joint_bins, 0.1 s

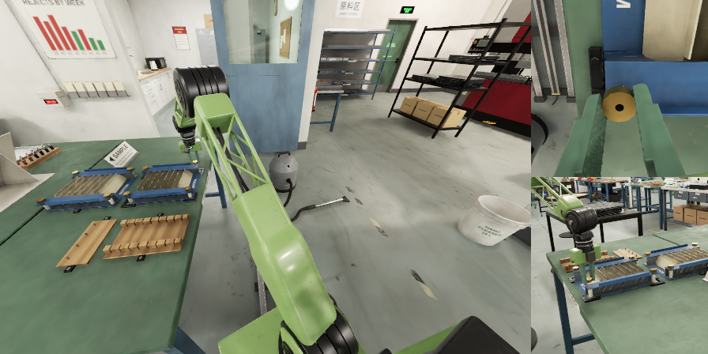R joints -8 46 77 0 57 -168, 988 137 68, 0 0 -100, 7 100 0, 25. Torso joints 542. Base. Camera 18 156 628, 72 -35 -60, -44 -90 0

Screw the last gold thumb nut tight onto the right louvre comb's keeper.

128 128 129 128 127 128 0 128 128 128 128
